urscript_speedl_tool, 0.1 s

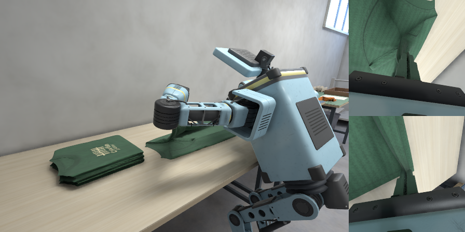R 361 432 1442, -32 86 40, -54 -51 67, 4. L -5 368 1049, -20 94 26, -76 -32 56, 3. Base. Camera 484, 1 29 96, 100 -2 0

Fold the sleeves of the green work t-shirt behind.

speedl(in_tool([0.004, -0.026, 0.001, -0.17, 0.00, 0.00]), a=5) # right
rq_move(250) # right
speedl(in_tool([0.023, -0.078, 0.048, -0.02, -0.07, -0.27]), a=5) # left
rq_move(248) # left
set_base([0.000, 0.000, 0.00])
